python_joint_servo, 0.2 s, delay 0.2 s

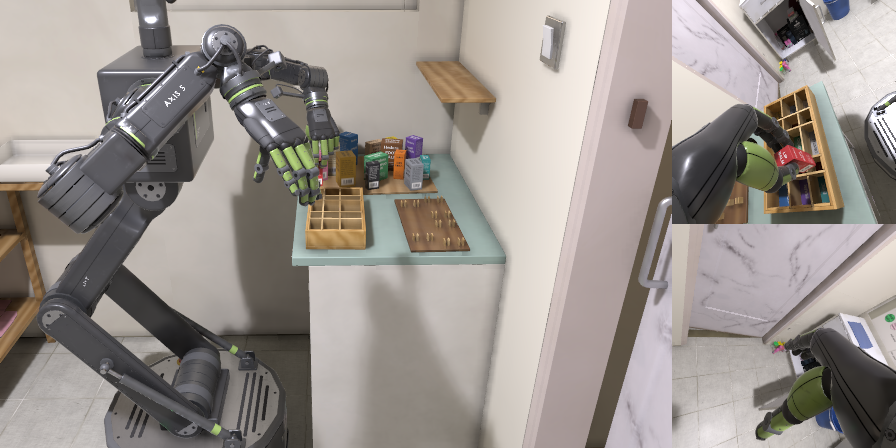R joints 142 95 -101 130 76 -111 61, 318 -443 344, 0 -1 -100, 79 -62 0, 96, tips 15 -12 123, 21 106 124, 4 106 125, -13 107 122, -28 104 102. L joints 69 67 -73 126 95 -58 -21, 356 159 154, -1 0 -100, -24 97 1, 17, tips 16 -30 124, 22 -62 125, 4 -62 125, -10 -40 66, -21 -39 60. Torso joints 405. Base. Camera 384 -1304 708, 1 89 -45, 100 -2 0
right.servo_j([2.476, 1.665, -1.766, 2.262, 1.320, -1.936, 1.073])
right.gripper.move(0.096)
right.move_thumb(0.015, -0.012, 0.123)
right.move_index(0.021, 0.106, 0.124)
right.move_middle(0.004, 0.106, 0.125)
right.move_ring(-0.013, 0.107, 0.122)
right.move_little(-0.028, 0.104, 0.102)
left.servo_j([1.208, 1.163, -1.277, 2.206, 1.654, -1.018, -0.362])
left.gripper.move(0.017)
left.move_thumb(0.016, -0.030, 0.124)
left.move_index(0.022, -0.062, 0.125)
left.move_middle(0.004, -0.062, 0.125)
left.move_ring(-0.010, -0.040, 0.066)
left.move_little(-0.021, -0.039, 0.060)
torso.move(0.405)
base.move(0.000, 0.000, 0.000)

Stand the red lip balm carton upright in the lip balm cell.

left.servo_j([1.156, 1.100, -1.287, 2.111, 1.768, -1.072, -0.695])
left.gripper.move(0.002)
left.move_thumb(0.016, -0.039, 0.122)
left.move_index(0.021, -0.057, 0.123)
left.move_middle(0.004, -0.058, 0.124)
